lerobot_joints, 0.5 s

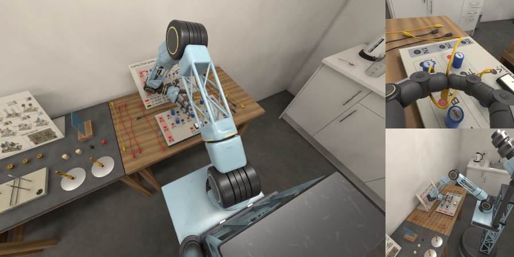R joints 6 55 20 94 -57 101 -114, 636 -127 99, -48 -80 -35, -87 48 10, 0, tips 0 -15 158, 30 126 156, 0 5 161, -30 118 162. Torso joints 509. Base. Camera 5 173 788, 51 -24 -83, -43 -90 0
{"j1.pos": 6.3, "j2.pos": 54.8, "j3.pos": 19.9, "j4.pos": 93.5, "j5.pos": -56.8, "j6.pos": 101.4, "j7.pos": -113.9, "grip.pos": 0, "thumb_x.pos": 0.0, "thumb_y.pos": -14.9, "thumb_z.pos": 158.2, "index_x.pos": 30.3, "index_y.pos": 126.2, "index_z.pos": 155.6, "middle_x.pos": 0.0, "middle_y.pos": 5.2, "middle_z.pos": 161.1, "ring_x.pos": -30.3, "ring_y.pos": 118.3, "ring_z.pos": 162.5, "t1.pos": 509.0, "forward.pos": 0.0, "left.pos": 0.0, "turn_left.pos": 0.0}

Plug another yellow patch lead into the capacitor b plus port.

{"j1.pos": 6.3, "j2.pos": 55.3, "j3.pos": 19.7, "j4.pos": 93.6, "j5.pos": -57.2, "j6.pos": 100.8, "j7.pos": -113.5, "grip.pos": 0, "thumb_x.pos": 0.0, "thumb_y.pos": -9.1, "thumb_z.pos": 155.0, "index_x.pos": 30.3, "index_y.pos": 125.7, "index_z.pos": 155.9, "middle_x.pos": 0.0, "middle_y.pos": -4.3, "middle_z.pos": 155.3, "ring_x.pos": -30.3, "ring_y.pos": 124.3, "ring_z.pos": 156.8, "t1.pos": 509.1, "forward.pos": 0.0, "left.pos": 0.0, "turn_left.pos": 0.0}
